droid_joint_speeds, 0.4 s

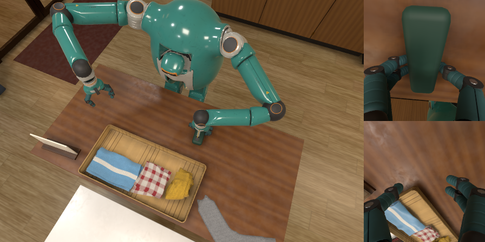R joints 87 79 -76 115 97 -82 -95, 411 -271 965, -1 0 -100, -87 49 1, 79, tips 0 -49 146, 12 48 147, -12 48 146. L joints 56 66 -64 124 -100 86 -16, 298 226 820, -20 -1 -98, 10 -100 -1, 48, tips 0 32 145, 12 -33 146, -12 -33 146. Torso joints 479. Base. Camera 766 326 1878, -40 -18 -90, -41 91 0

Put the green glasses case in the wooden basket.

[0.01, 0.01, 0.01, 0.01, 0.00, 0.00, 0.00, 0.37, 0.000, 0.000, 0.000, 0.000, 0.000, 0.000, 0.000, 0.000, 0.000, 0.23, 0.09, 0.10, 0.12, 0.28, 0.13, 0.10, 0.74, 0.000, 0.000, 0.000, 0.000, 0.000, 0.000, 0.000, 0.000, 0.000, -0.002, 0.000, 0.000, 0.000]
